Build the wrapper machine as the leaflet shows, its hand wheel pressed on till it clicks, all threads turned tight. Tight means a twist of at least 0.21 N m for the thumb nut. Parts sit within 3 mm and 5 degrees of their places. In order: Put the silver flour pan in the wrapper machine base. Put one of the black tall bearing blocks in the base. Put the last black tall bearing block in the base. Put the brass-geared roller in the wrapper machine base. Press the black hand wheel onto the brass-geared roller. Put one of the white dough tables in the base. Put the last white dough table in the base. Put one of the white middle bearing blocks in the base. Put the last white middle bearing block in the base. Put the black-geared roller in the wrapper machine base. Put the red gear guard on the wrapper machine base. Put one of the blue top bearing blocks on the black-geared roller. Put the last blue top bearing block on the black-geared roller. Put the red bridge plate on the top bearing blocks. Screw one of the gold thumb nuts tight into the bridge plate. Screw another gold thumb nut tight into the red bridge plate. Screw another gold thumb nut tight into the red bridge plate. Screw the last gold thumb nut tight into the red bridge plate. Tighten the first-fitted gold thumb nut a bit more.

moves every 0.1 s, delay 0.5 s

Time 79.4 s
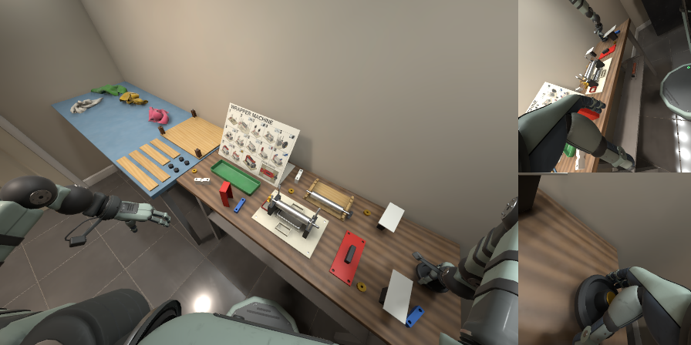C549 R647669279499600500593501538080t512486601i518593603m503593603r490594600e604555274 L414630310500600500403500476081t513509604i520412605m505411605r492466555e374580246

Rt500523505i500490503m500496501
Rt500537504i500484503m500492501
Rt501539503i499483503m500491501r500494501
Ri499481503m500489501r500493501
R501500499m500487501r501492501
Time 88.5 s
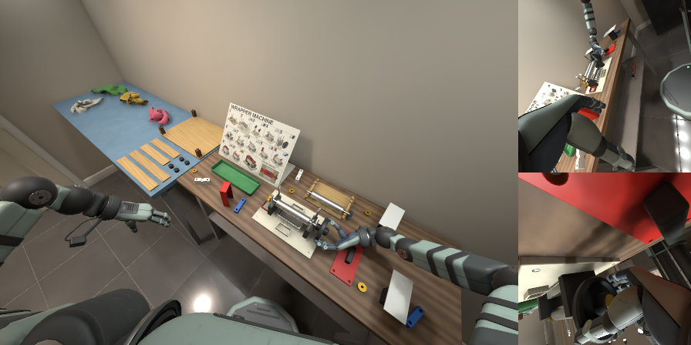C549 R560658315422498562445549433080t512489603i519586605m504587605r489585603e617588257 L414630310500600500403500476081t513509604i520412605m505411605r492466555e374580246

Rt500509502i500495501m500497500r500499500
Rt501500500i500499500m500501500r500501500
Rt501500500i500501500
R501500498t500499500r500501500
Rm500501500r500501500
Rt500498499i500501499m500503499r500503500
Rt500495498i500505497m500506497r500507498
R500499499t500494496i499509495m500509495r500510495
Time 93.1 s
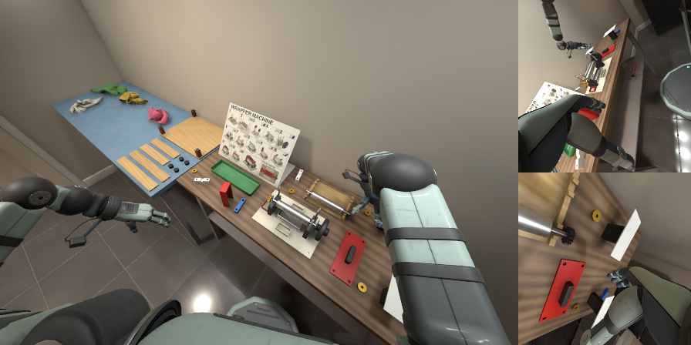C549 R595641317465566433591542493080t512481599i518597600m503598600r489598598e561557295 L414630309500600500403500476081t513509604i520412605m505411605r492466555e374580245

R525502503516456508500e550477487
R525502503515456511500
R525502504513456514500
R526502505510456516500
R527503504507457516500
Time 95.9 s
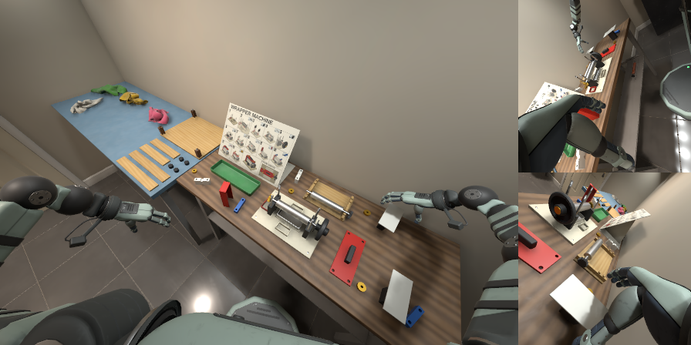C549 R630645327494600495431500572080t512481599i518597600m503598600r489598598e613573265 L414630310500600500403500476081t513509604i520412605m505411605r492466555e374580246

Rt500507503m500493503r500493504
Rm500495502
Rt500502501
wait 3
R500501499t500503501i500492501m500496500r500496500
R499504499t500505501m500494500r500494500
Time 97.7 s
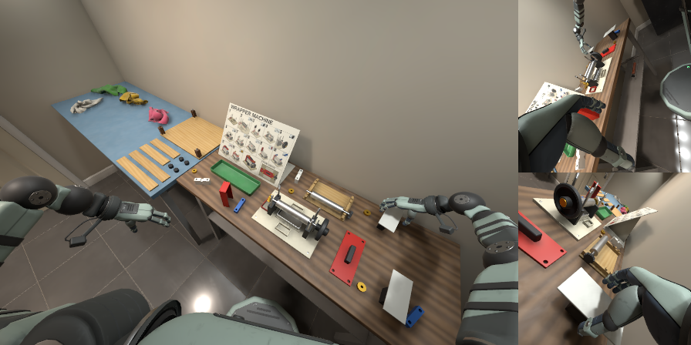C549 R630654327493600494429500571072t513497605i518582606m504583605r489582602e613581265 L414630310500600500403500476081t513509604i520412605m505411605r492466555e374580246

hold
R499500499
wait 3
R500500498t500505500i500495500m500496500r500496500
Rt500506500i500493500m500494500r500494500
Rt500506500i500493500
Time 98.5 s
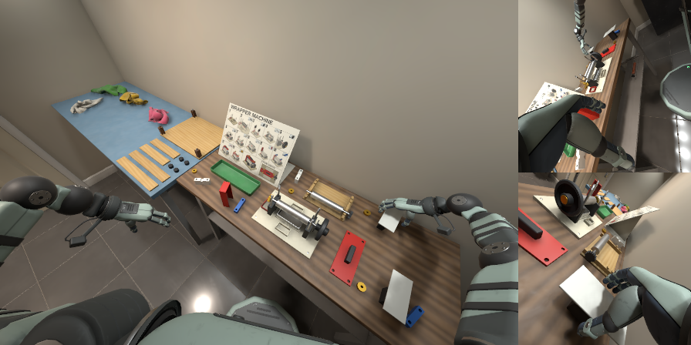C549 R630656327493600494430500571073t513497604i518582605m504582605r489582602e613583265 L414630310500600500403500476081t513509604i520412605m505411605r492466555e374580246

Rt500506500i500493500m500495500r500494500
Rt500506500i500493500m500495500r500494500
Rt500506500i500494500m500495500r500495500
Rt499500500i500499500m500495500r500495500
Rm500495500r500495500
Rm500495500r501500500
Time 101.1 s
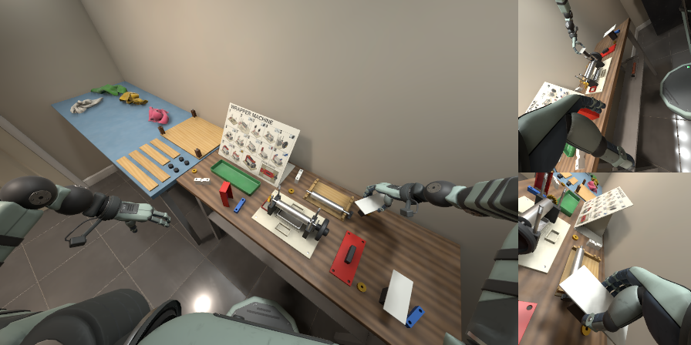C549 R602637333491600497468500595050t514507605i517570605m503570606r489570602e596541274 L414630309500600500403500476081t513509604i520412605m505411605r492466555e374580246

R441488511501527500500
R442489510501527501500e451499500
R448492509500526501500e473506503
R457497508500523501500e484513510
R472511505500516500500e493521517
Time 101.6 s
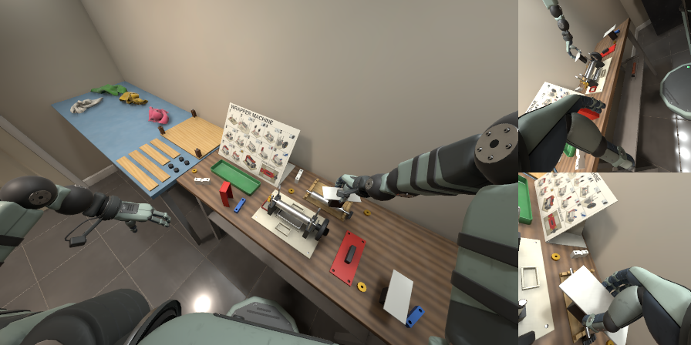C549 R571631340492600501517500599050t513507605i517570605m504570605r489570602e567525278 L414630310500600500403500476081t513509604i520412605m505411605r492466555e374580246

R485524503500509500500e502528521
R495532501e510531522
R500533500e508530520
R502526498501500500500e502523514
R501518498
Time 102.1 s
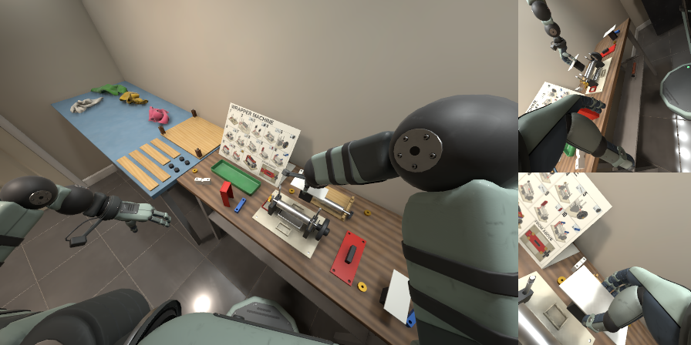C549 R545629346493600505557500582050t512507605i517570605m504570605r489570602e545525280 L415630310500600500403500476081t513509604i520412605m505411605r492466555e375580246

R501509498
hold
hold
hold
hold
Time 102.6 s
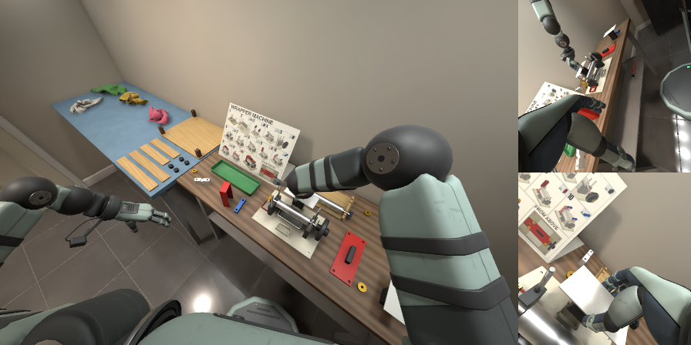C549 R541643346494600505561500579050t512507605i517570605m504570605r489570602e548539289 L415630309500600500403500476081t513509604i520412605m505411605r492466555e374580246

R501499499
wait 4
R502499498
hold
hold
hold
R501501499t499527495i501484498
R502503499499499500500
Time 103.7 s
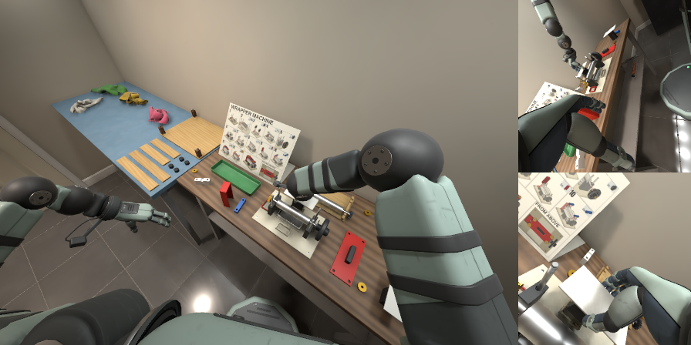C549 R542646346494600505561500579050t512507605i517570605m504570605r489570602e548541290 L415630309500600500403500476081t513509604i520412605m505411605r492466555e374580246

R503505499499498501500
R503506499
R502505499500499501500
R501502499
hold
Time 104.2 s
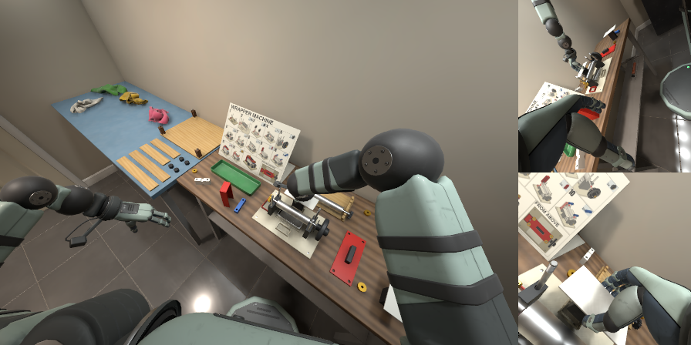C549 R542646346494600505561500579050t512507604i518569605m504570605r489570602e548541290 L415630309500600500403500476081t513509604i520412605m505411605r492466555e374580246

Rt502528496
hold
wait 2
R501500499
R500500499499501500500
R499501499499502500500
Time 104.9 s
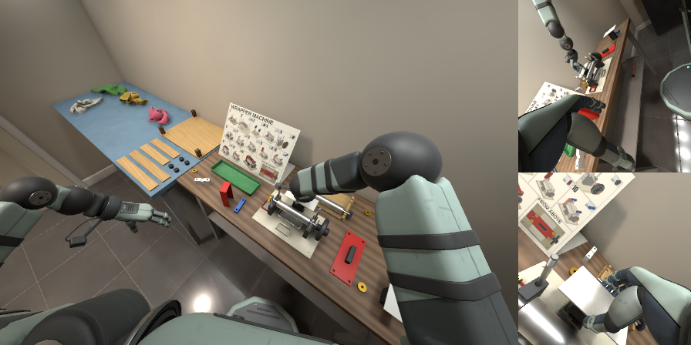C549 R543649346492600504559501580050t511506604i518569605m504570605r489570602e549543291 L415630309500600500403500476081t513509604i520412605m505411605r492466555e374580246

R499502499500502500500t503528495i499485498m499493499r501496499
R499504499500502500500
R500507499
R501509498
R501507498
R501504499
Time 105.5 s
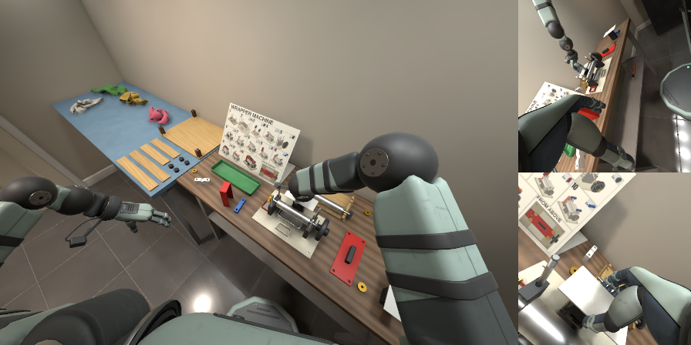C549 R542649347493600503561502579050t511506605i518569605m504570605r490570602e549543291 L415630309500600500403500476081t513509604i520412605m505411605r492466555e374580246

hold
hold
hold
hold
Rt500514499i500492499m500496499r500498500
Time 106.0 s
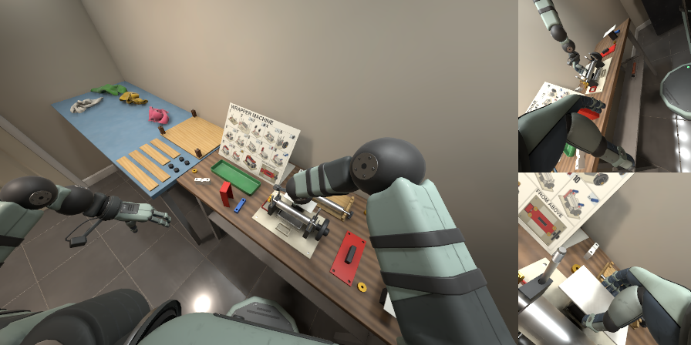C549 R542653346493600503562502578050t513507605i518570605m503570605r490570602e548547293 L415630309500600500403500476081t513509604i520412605m505411605r492466555e374580246

Rt500499500i500499500m500499500r500499500
R500500498i500501500m500501500r500501500
hold
Rt500501500i500501500m500502500r500502500
Rt501500500i500501500r500502500
Rt500496500i500505500m500505500r500505500
Ri500506500
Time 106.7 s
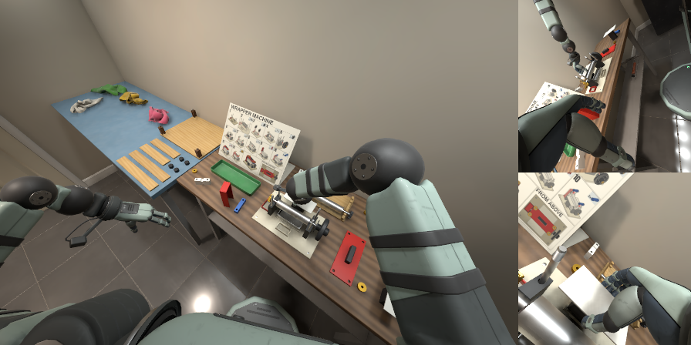C549 R542653347493600503562502578053t513505605i518570605m503570605r490570602e548547293 L415630309500600500403500476081t513509604i520412605m505411605r492466555e374580246

Rt500498500i500504500
Ri500501500m501501500
Rt500501500i500499500
hold
hold
R501496499
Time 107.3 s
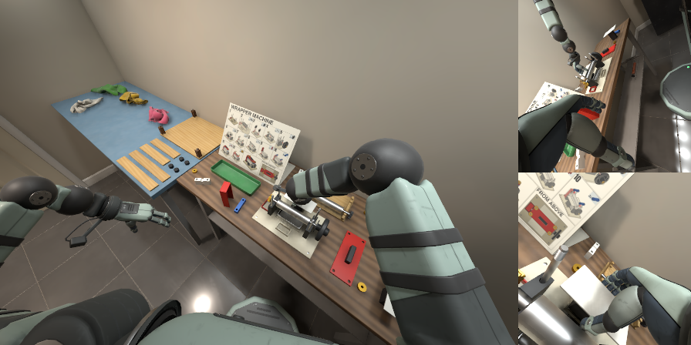C549 R542654346493600503562502578061t513502605i518576605m503575605r490575602e547547293 L415630309500600500403500476081t513509604i520412605m505411605r492466555e374580246

R501491499
R502480498
R504470495500498500500
R511468486500493500500
R519474475500487500500
R530485463500480500500
R537495453500475500500
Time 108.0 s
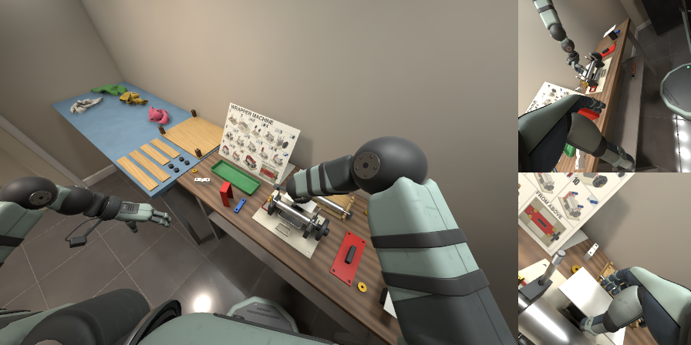C549 R542651346493600503562502578061t513502605i518576605m504576605r490576602e548546292 L415630309500600500403500476081t513509604i520412605m505411605r492466555e374580246

R540501449500473500500
R540502448500473500500
R539502447499473500500e568498460
R538502448499473499500e556500456
R539501447500471499500e555504447
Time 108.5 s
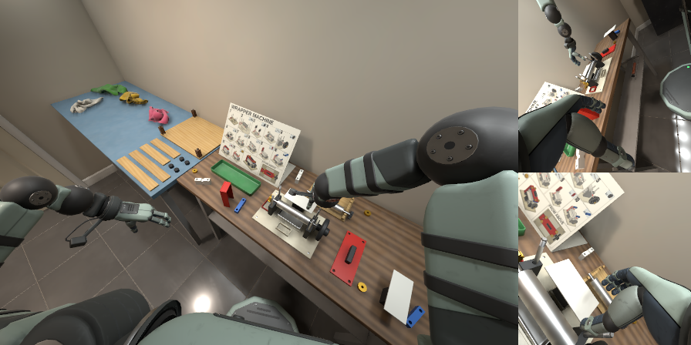C549 R552639334492600502542502591061t513502605i518576605m504576605r490576602e559530284 L415630309500600500403500476081t513509604i520412605m505411605r492466555e375580246

R540500446500470500500e552507440
R540501445500471500500
R540503446500471500500e519501458
R540503446500471500500e501496486
R539502446499471500500e496496501
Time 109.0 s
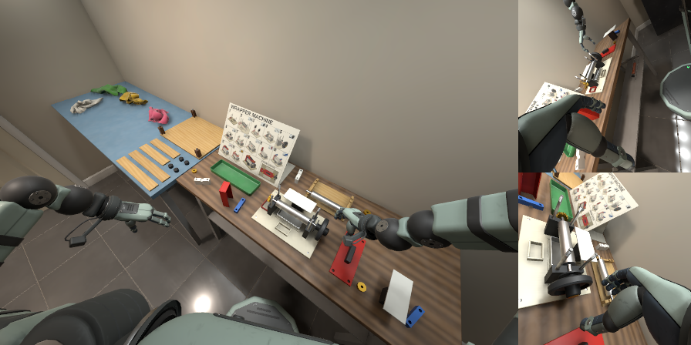C549 R569639310492600498500502600061t513502605i518576605m504576605r490576602e592526265 L414629310500600500403500476081t513509604i520412605m505411605r492466555e374580246

R536504451499474499500e501502502
R530508458499478500500
R521511470499485500500
R511512483500492500500
R504509494500497500500
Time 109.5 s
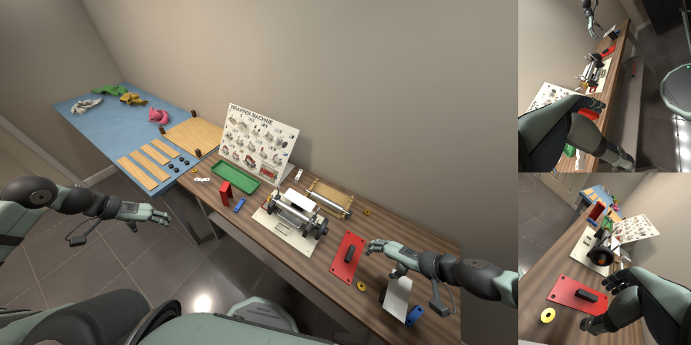C549 R591640279493600496445500583061t513502605i518576605m504576605r490576602e607527241 L414629310500600500403500476081t513509604i520412605m505411605r492466555e373580247

R501504498
hold
hold
hold
hold
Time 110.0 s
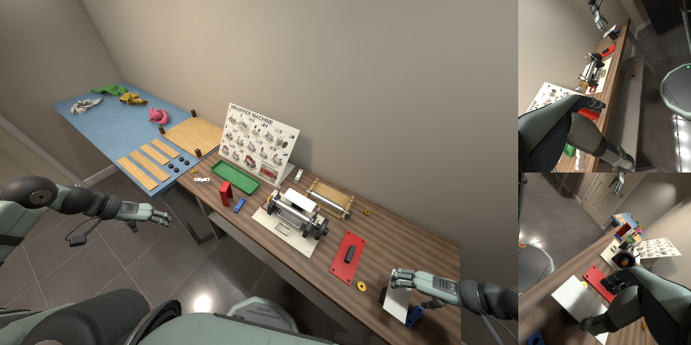C549 R602644263494600494423500564061t513502605i518576605m504576605r490576602e610531242 L414629310500600500403500476081t513509604i520412605m505411605r492466555e373580247

R500502500t500497500i500503500m500503500r499503500
R499504500t500495500i500505500m500505500r499506500
R499510500i500505500m500505500
R498516501r500503500
R499518501t500499500
R500517500
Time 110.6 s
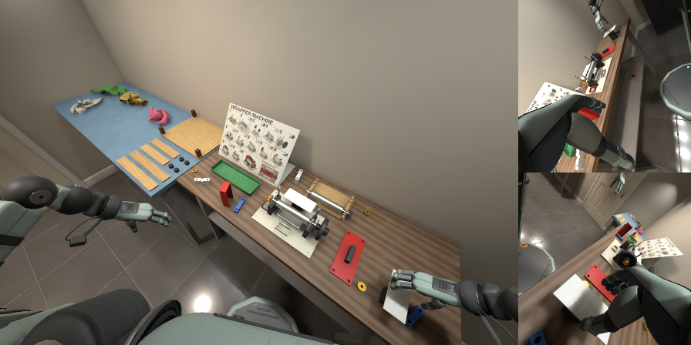C549 R603645263495600494423500564061t513502605i518576605m504576605r490576602e611532242 L414630310500600500403500476081t513509604i520412605m505411605r492466555e374580247

R500512499
R500507499500500500500
hold
hold
R499500499
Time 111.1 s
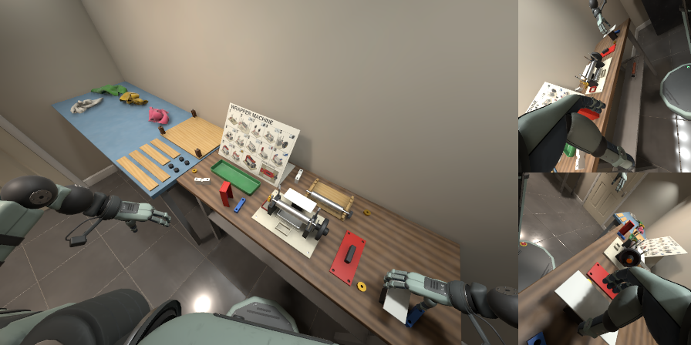C549 R602651264495600494423500564072t513497604i518582605m504581605r489582602e614537243 L414630310500600500403500476081t513509604i520412605m505411605r492466555e374580247

hold
R500500499
hold
Rt500502500i500499500m500498500r500498500
Rt500505500i500495500m500495500r500494500
hold
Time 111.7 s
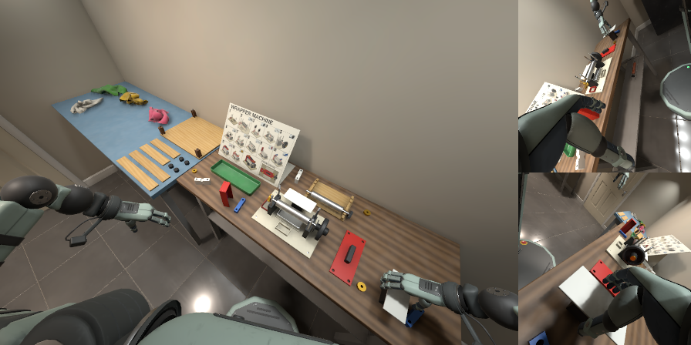C549 R602655264495600493423500564072t513497604i518582605m504582605r489582602e616541243 L414630310500600500403500476081t513509604i520412605m505411605r492466555e374580247

Rt500505500i500496500m500495500r500494500
Rt500505500i500495500m500495500r500494500
Rt500505500m500495500r500495500
Rt500504500i500496500m500495500r500495500
Rt500504500i500495500m500495500r500495500
Rt500499500m499500500r500500501
Rt499500500i500501500m499500500r501500500
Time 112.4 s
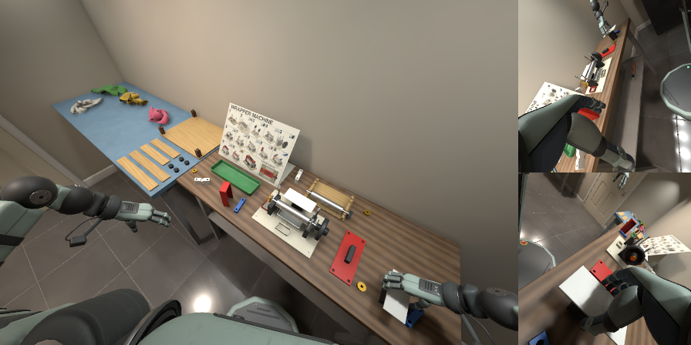C549 R602655264494600493423500564061t513503605i518576605m504576605r489575602e616541243 L414630310500600500403500476081t513509604i520412605m505411605r492466555e374580247

Rt500511500i500496500m500498500r500499500
Rt501522498i500491499m501494499r500497500
Rt502528496i499485499m501491499r500496500
R500498499
R500496499t501527495i499484498m500490498r500496499
